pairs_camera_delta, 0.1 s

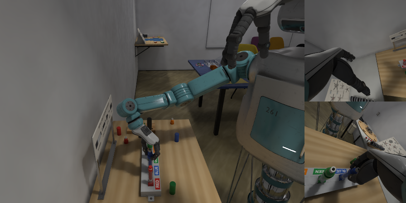R -8 223 803, 1 90 43, 81 25 -54, 18, tips 15 28 124, 24 60 126, 6 62 126. L 189 -90 380, 1 90 43, 85 -23 47, 96, tips 15 12 123, 21 -106 124, 4 -106 125. Base. Camera 1465, -1 -90 -43

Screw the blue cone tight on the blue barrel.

R: position x=+0 y=+0 z=+0 rotation rx=+0.1 ry=+6.8 rz=+3.2 grip=-16 thumb thumb_x=+1 thumb_y=+13 thumb_z=-3 index index_x=-1 index_y=-6 index_z=-2 middle middle_x=+0 middle_y=-4 middle_z=-2 | L: position x=+0 y=+0 z=+0 | base forward=+0 left=+0 turn_left=+0.0
